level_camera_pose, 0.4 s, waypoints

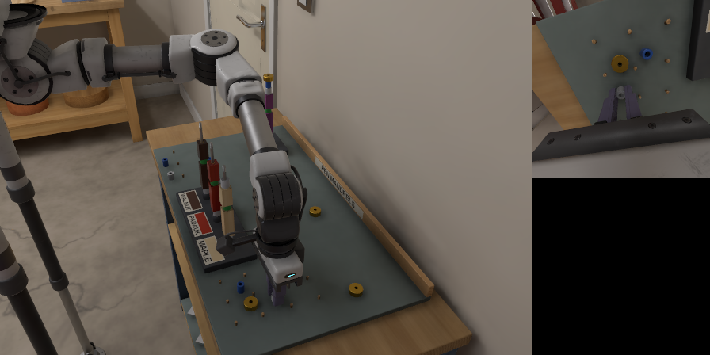R 17 649 545, 0 100 0, -36 0 93, 14. Base. Camera 685, 0 58 81, 100 0 0
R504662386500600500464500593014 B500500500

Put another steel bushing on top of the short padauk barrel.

R499628395500600500464500593000
